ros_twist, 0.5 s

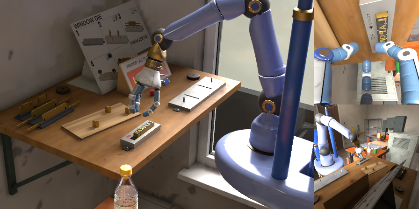R 413 293 84, 2 44 -90, -82 52 24, 33, tips 0 -24 146, 21 13 147, -21 12 147. Base. Camera -629 1480 911, 56 -69 -45, -77 -64 2

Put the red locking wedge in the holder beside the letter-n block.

twist: {linear: {x: 0.155, y: -0.242, z: 0.000}, angular: {x: 0.15, y: -0.07, z: -0.64}}
gripper: {position: 0.033}
thumb: {thumb_x: 0.000, thumb_y: 0.000, thumb_z: 0.000}
index: {index_x: 0.000, index_y: 0.000, index_z: 0.000}
middle: {middle_x: 0.000, middle_y: 0.000, middle_z: 0.000}
cmd_vel: {linear: {x: 0.000, y: 0.000}, angular: {z: 0.000}}
